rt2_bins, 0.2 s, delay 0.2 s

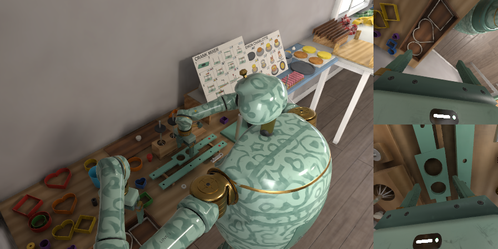R 514 -82 878, -1 -1 -100, -100 0 1, 80. L 256 416 1118, 0 1 -100, -86 -50 0, 110. Base. Camera -271 621 1943, 56 -51 -65, -67 -74 0

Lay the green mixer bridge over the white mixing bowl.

0 128 128 121 128 128 128 70 128 128 128 128 128 128 0 128 128 128
